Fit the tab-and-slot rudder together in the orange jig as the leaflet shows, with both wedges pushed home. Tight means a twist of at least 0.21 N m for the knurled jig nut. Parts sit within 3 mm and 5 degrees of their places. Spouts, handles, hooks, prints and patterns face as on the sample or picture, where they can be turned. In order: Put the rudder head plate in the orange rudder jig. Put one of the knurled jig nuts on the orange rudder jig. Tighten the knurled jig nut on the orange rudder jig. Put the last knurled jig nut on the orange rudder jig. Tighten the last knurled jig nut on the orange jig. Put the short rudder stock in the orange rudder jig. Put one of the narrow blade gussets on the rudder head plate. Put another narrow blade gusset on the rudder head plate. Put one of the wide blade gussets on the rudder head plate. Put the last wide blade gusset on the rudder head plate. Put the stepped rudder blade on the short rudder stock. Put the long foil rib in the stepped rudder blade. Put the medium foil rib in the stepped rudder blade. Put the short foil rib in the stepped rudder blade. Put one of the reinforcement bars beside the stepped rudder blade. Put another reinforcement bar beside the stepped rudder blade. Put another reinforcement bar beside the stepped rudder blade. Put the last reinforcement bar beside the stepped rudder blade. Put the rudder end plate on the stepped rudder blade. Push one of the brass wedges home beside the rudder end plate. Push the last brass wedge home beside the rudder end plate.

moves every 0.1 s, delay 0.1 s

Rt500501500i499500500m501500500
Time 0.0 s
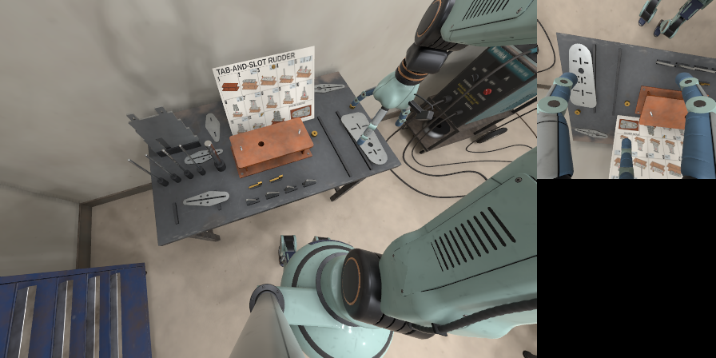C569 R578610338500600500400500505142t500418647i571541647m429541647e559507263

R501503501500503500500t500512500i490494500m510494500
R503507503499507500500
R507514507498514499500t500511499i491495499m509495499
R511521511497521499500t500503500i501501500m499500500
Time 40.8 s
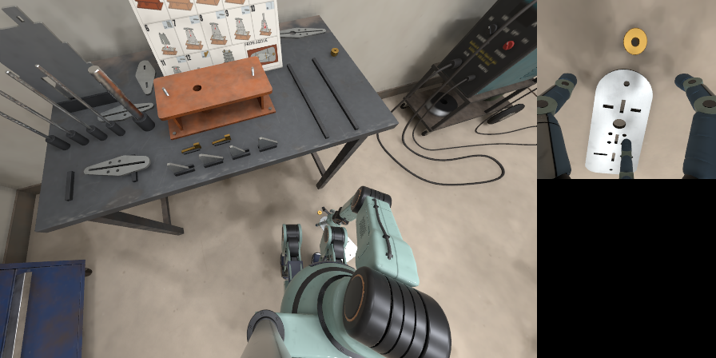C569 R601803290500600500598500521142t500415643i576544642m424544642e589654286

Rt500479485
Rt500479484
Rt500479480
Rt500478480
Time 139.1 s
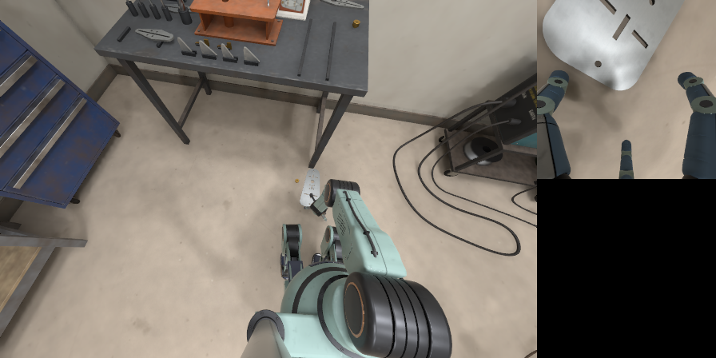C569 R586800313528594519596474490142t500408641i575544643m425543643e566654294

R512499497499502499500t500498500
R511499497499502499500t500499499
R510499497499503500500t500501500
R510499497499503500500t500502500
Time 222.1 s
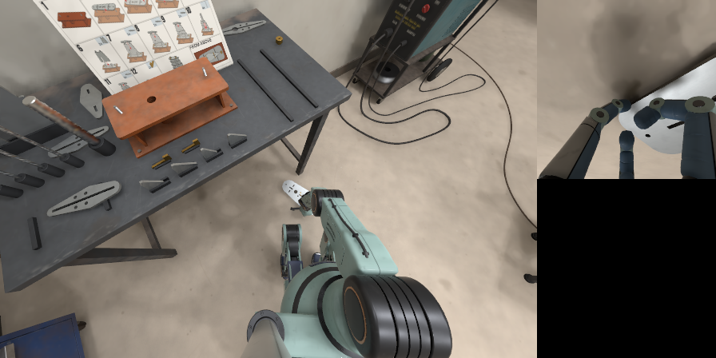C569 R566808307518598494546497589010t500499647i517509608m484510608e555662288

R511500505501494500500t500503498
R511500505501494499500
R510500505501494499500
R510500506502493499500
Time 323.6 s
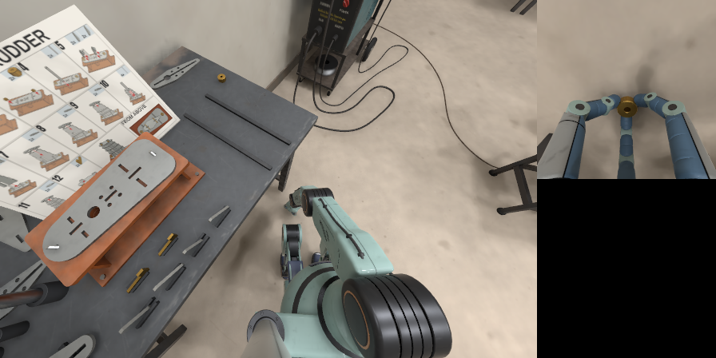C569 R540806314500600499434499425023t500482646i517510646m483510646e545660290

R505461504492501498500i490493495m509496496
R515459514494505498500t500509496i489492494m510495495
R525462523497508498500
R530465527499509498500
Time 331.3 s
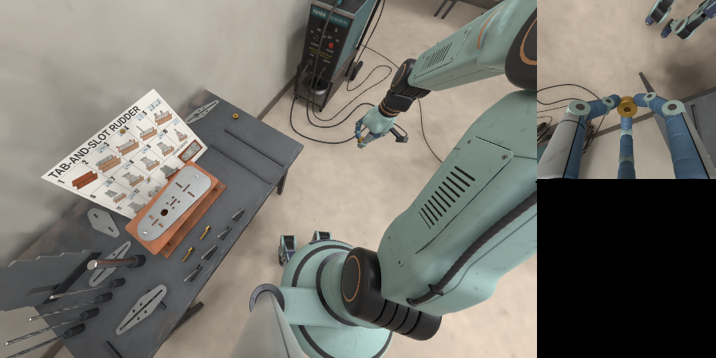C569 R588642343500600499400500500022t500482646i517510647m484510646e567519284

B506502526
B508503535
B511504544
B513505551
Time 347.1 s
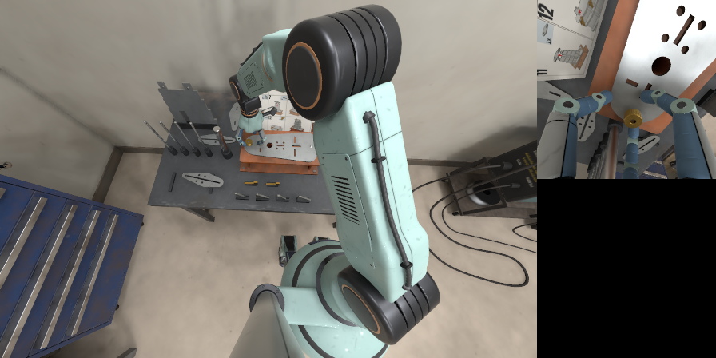C569 R485658357500600500487500401056t500469647i527516647m465530648e521539300

R521500496m510489498
R514500487m510493498
R505500481m512499498
R494501480m509504499
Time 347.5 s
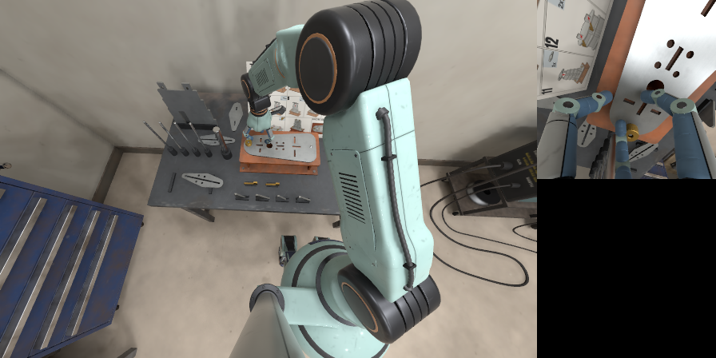C569 R493658357500600500486500401049t500469647i527516647m466507646e525537299

R484502483m504508501
R475502491m498511503
R466501499m490511505
R469500503m482510507
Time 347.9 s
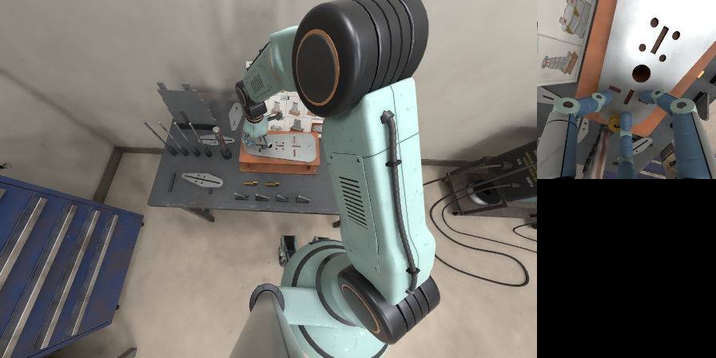C569 R487657350500600500487500401035t500469647i527516647m489509641e522535297

R482501504m475505508
Rm486501503
Rm497498500
Rm502497499
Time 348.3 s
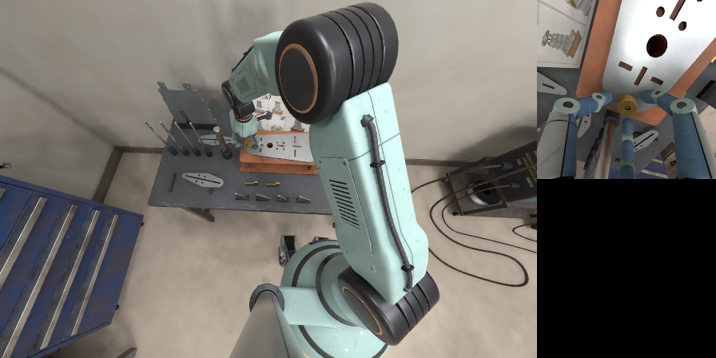C569 R480658351500600500487500401049t500469646i527516647m470519648e519538297

R499500500m504497499
hold
R499500500
hold
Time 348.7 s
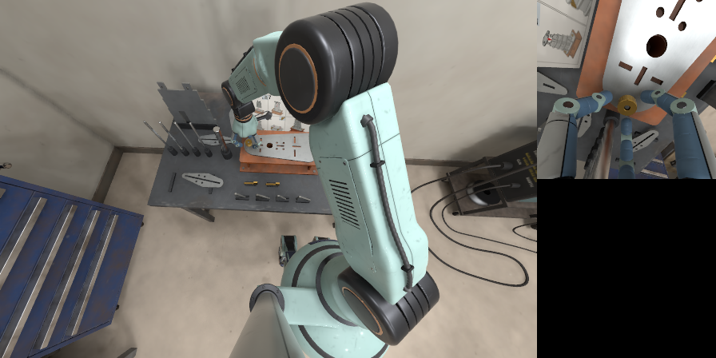C569 R480658351500600500487500401047t500469647i527516647m473516647e518538297

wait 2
R501502500
R501504501t500505500i495497500m505497500
hold
Rt500505500m505497500
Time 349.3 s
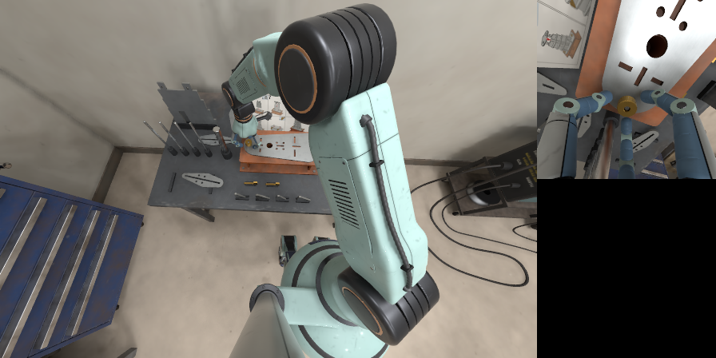C569 R480658351500600500487500401045t500469647i527515647m473515647e518538297

Rt500505500i495497500m505497500
Rt500505500i495497500m505497500
Rt500505500i495497500m505497500
Rt500505500i495497500m505497500
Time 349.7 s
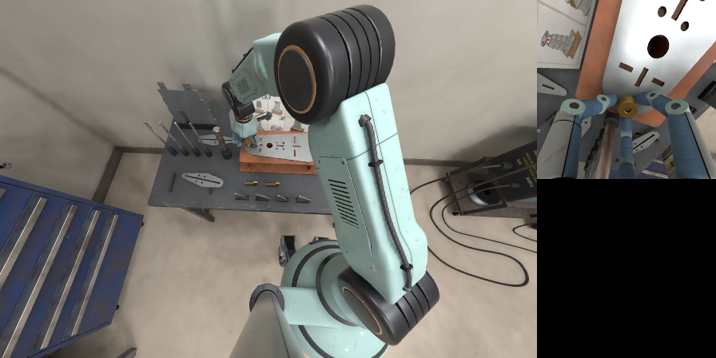C569 R480659351500600500487500401031t500476647i520512647m480512647e518538297

Rt500505500i499500499m505497499
R500500500t500505500m501500499
Rt500501500i496498499m503499499
Rt500506497i489493495m510494495
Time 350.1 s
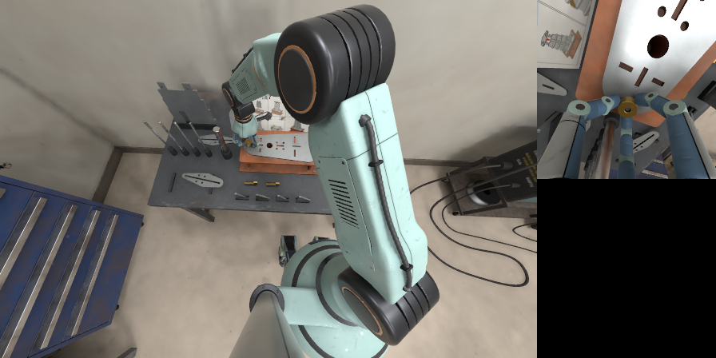C569 R480658351500600500487500401025t500481647i519511647m482510647e518538297

Rt500511494i482489491m517490491
Rt500512494i481489490m519489490
Rt500510496i485492493m515492493
Rt500509496
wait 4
R501499500
hold
hold
R501499500500514500500t500510495i485491492m517492491
R501499500500529500500
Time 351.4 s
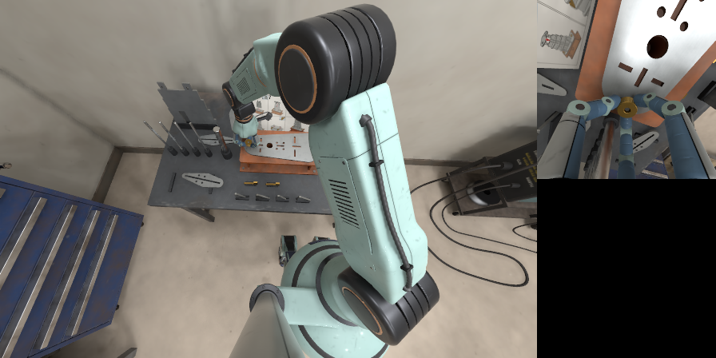C569 R480658351500600500484500401022t500482646i517510647m483509647e519538297

R501500500500534500500t500512494i483491491m518491490
R501499500500534500500t500513494i481490490m520489489
R500499500500534500500t500514493i480490489m520488488
R500499500500534500500
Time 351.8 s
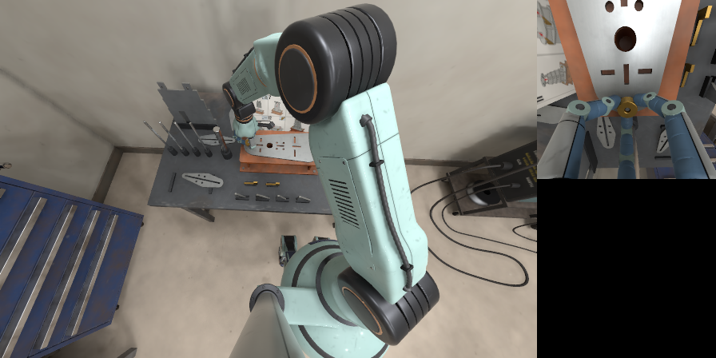C569 R480659351500600500439500421022t500482646i517509647m484510647e519538297

R500499500500534500500t500511494i482491491m517490490
R501499500500535500500t500509496i484494493m514491493
R501499500500535500500i484495493m513490493
R500499500500534500500t500507497i486496494
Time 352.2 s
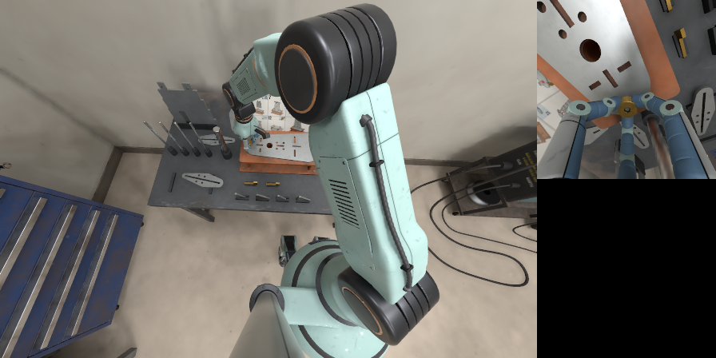C569 R480658351500600501408500462016t500485645i515507646m487509645e519538297

R500500500499534500500t500509496i484492492m514490492
R500500500499534500500t500511495i482492490m515488490
R500500501500534500500t500510496i484495492m512488492
R500500501500534500500t500511494i482497491m513485490
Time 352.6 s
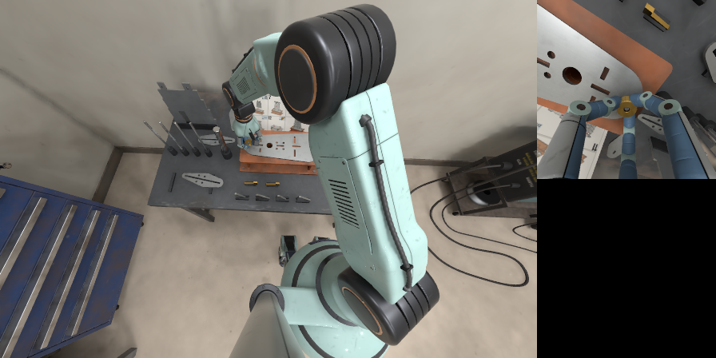C569 R480658351500600500401500512016t500485645i516503645m490512645e518538297

R501500501500535500500t500512494i480499491m512483490
R500500501500535500500i479501491m511482490
R500500501500535500500i479502491
R500500501500533500500m510481491
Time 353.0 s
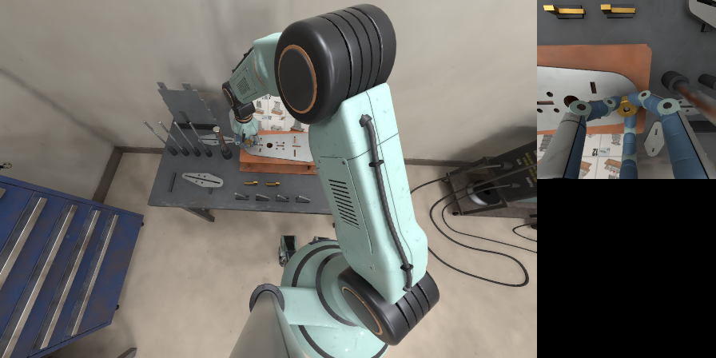C569 R480658351500600500420500560015t500485645i515501645m490512645e519538297

R501500501500525500500
R501500502500516500500i480502492m511480490
R501501502500512500500
R502501501500511500500
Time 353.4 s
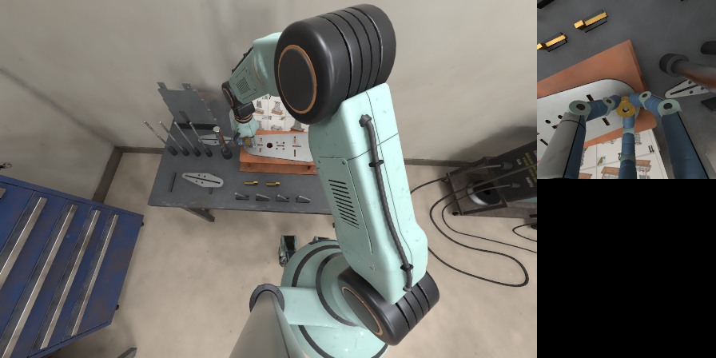C569 R480658351500600500444500583017t500483646i515503645m487511646e519538297

R502501501500511500500t500514493i480502492m513480489
R502501502500513500500
R503501502500520500500
R503501501500529500500
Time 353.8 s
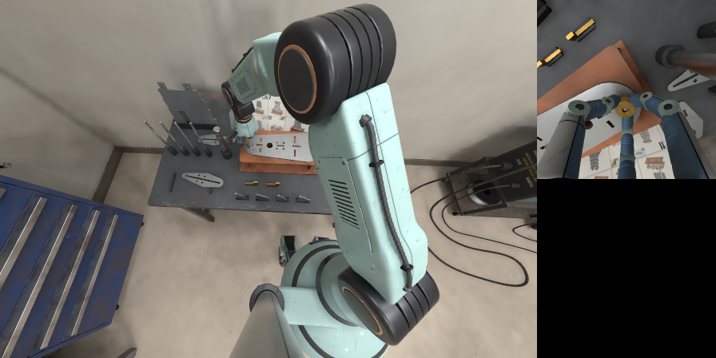C569 R480658351500600500462500592019t500482646i515505646m485511647e519538297

R503501501500533500500
R503502501499535500500t500516492i480502491m516479487
R503502501499535500500
R503501501500535500500
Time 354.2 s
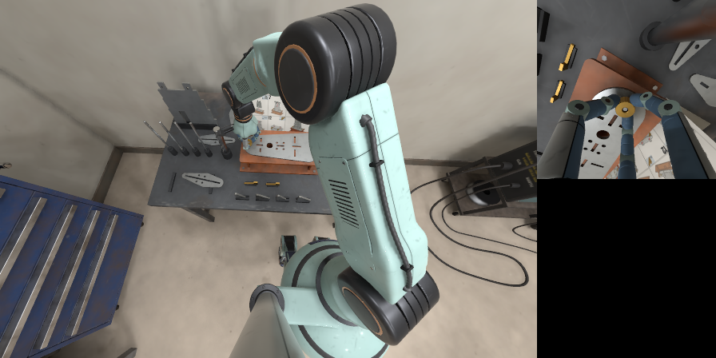C569 R480658351499600500510500599021t500481646i516505646m485512647e519538297

R500500500500500500500i479504491m514475487
R500500500
Ri482499492
Ri486494492m513476487
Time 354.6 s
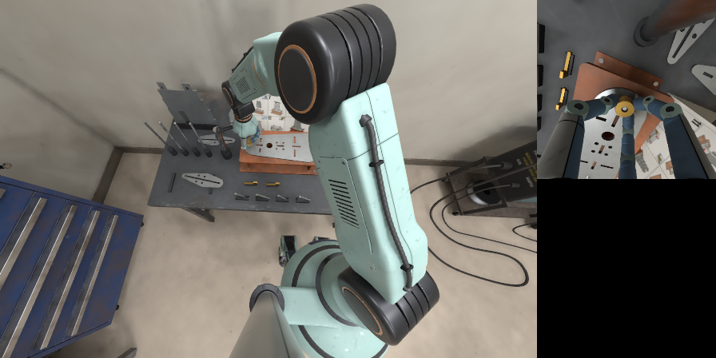C569 R479658351499600500516500599021t500480647i512512646m486512647e518538297

Ri487493493
hold
R500500499500507500500t500521489i484490491m517474484
R500500499500517500500t500522488i483490490m518474483
R500500499500523500500i483490490
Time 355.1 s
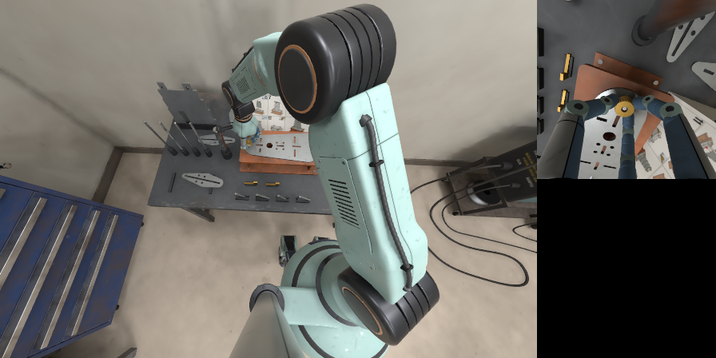C569 R480658351499600500523500597021t500480647i513510646m486512646e518538297

R500500499500525500500
R499500499500526500500m515471483
R499500499499527500500i481494490
R500500498499520500500
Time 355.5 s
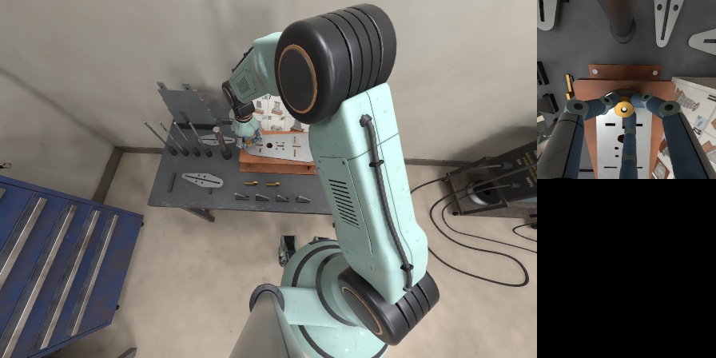C569 R480658351500600500556500583020t500480646i514507646m488514646e519538297

R500500498500509500500
R499500498
hold
R500500500500500500500
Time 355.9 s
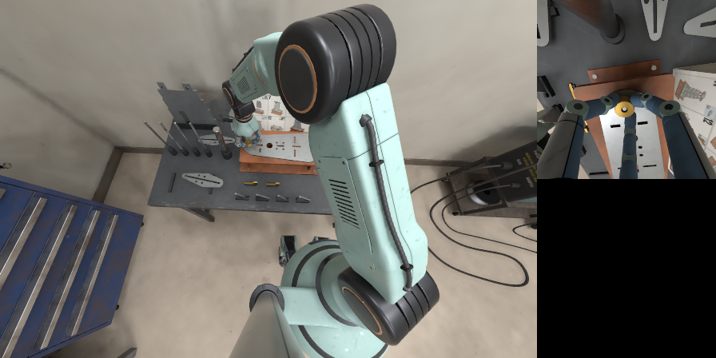C569 R480658351500600500565500576020t500480646i515506646m489514646e518538297

Rt500522488i482496491m514469483
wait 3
Rt500513494i490498496m511484492
Rt500501500i499500500m501498500
Rt500498500i502501500m498501500
Rt500496500i503502500m496501500
Rt500491500i509506500m489503500
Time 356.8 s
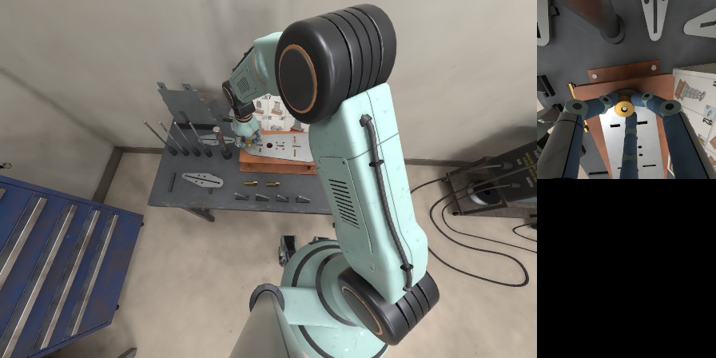C569 R480658351500600500565500576024t500478647i517507646m488516646e519538297

Rt500483500i517512500m480507500
Rt500488500i513510500m482504500
Rt500494500m489501500
hold
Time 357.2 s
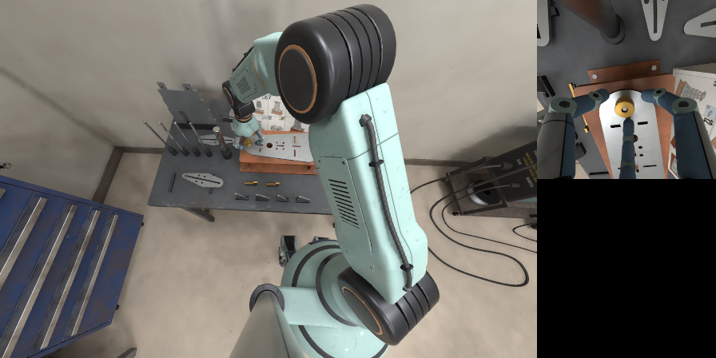C569 R480658351500600500565500576056t500463647i530517646m470520646e518538297

hold
Rm500499500
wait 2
R500500498t500506499i496498500m504498500
R500501497500501500500
Rt500505500m504498500
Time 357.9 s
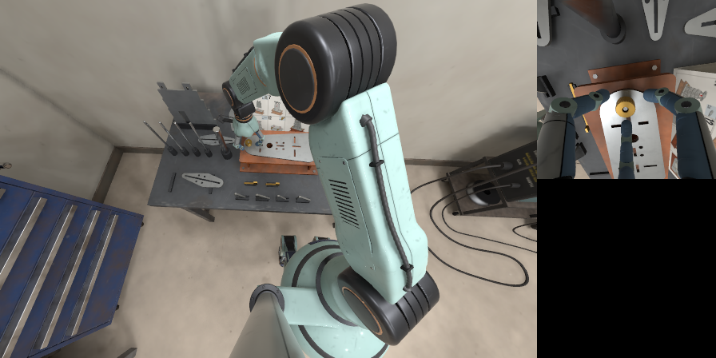C569 R480658351500600500566500575053t500466647i530517646m470518646e519538297

Rt500504500i496498500m504498500
Ri496498500m504498500
Rt500504499i494497499m506497499
Rt500501500i500500501m500499500
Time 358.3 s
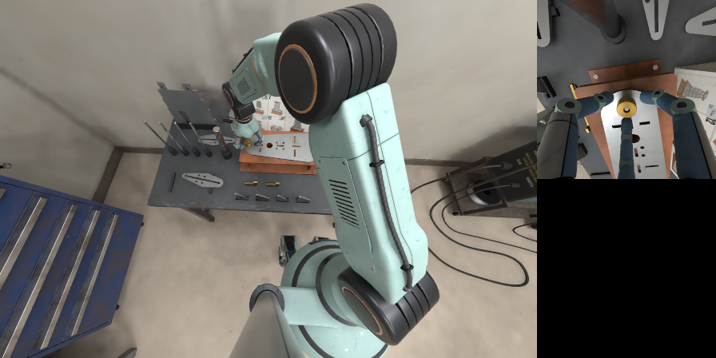C569 R480658351500600500566500575043t500471646i526515646m474515646e518538297

R500500501t500508498i492495497m509495497
Rt500499501i501500501m499500501
hold
hold
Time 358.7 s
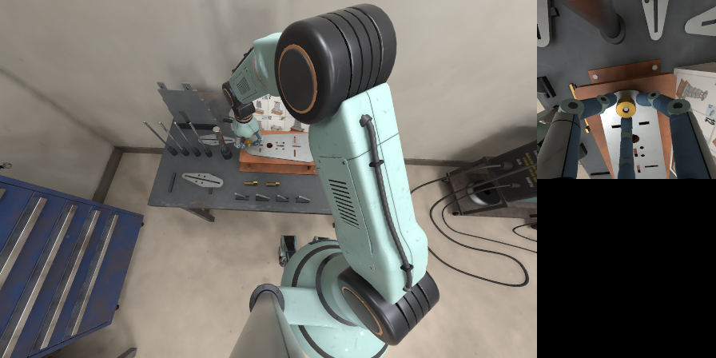C569 R480658351500600500566500575034t500475646i522512646m479513646e518538297

R500500500500481500500
R500500500500461500500
R500500501500454500500
R500500500500456500500
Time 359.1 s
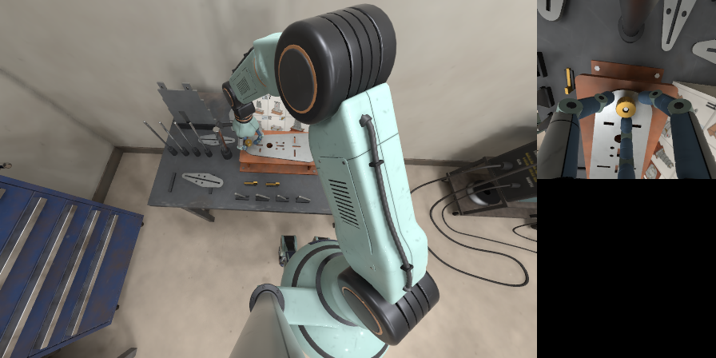C569 R480658351500600500534500594040t500472647i524514647m476514647e518538297

R500500500500472500500
hold
hold
hold
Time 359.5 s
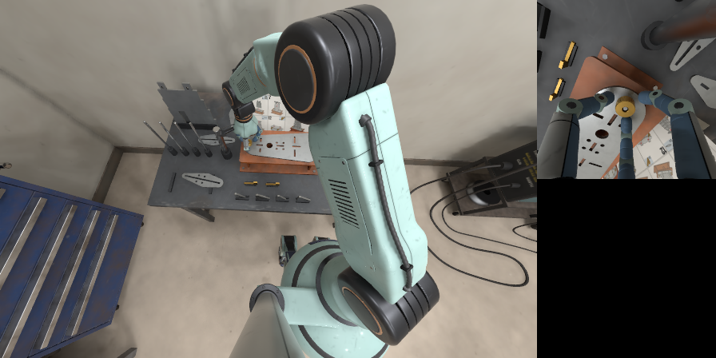C569 R480658351500600500501500600040t500472647i524514647m476514647e518538297

R501500500t500506500i495498500m505497500
hold
Rt500506500i495497500m505497500
Rt500506500i495497500m505497500
Rt500506500i495497500m505497500
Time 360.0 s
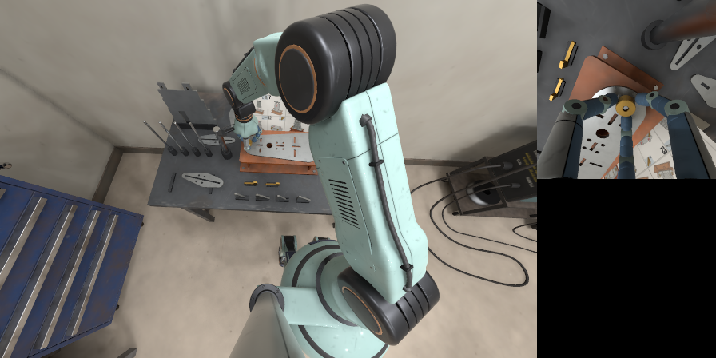C569 R480658351500600500501500600030t500477647i520512647m480511647e519538297

R500500500t500500499i495497500m505497500
R500500500501501500500i499499500m503498500
R500500500500509500500t500509496i491495495m509495495
R500500500500516500500t500517493i484491490m516491490
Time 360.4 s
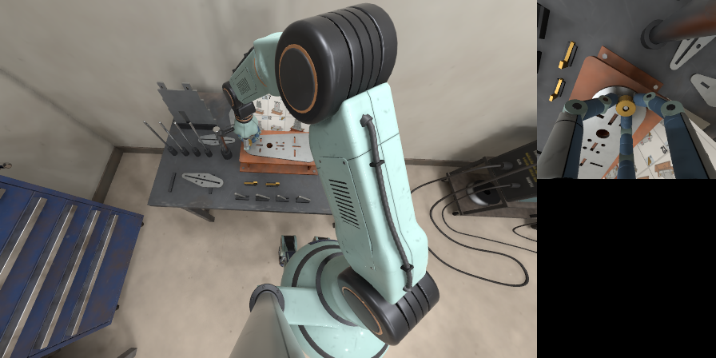C569 R480658351500600500504500600026t500478647i518510648m483510648e519538297

R500501500500519500500t500518493i481489488m519489488
R500500500500520500500i481490489m518488489
R500500501500521500500t500517492i479490488m517486488
R500500501500521500500t500518492i476491487m518484488
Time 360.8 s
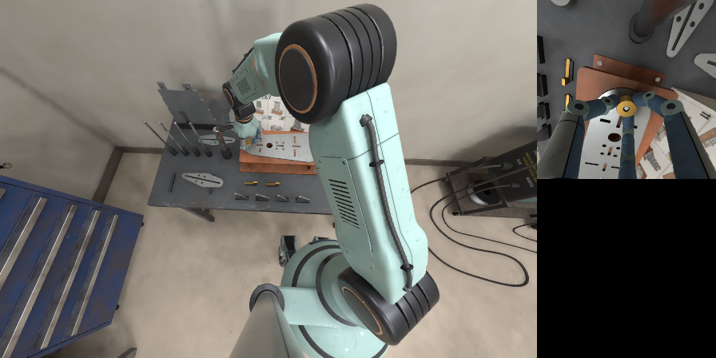C569 R480658351500600500532500595021t500481646i518507646m487512646e518538297

R500499501500521500500m516483488
R500499501500520500500i475494487m515481488
R499499501500515500500i473496487m513480489
R500499501500510500500i473498487m512478488
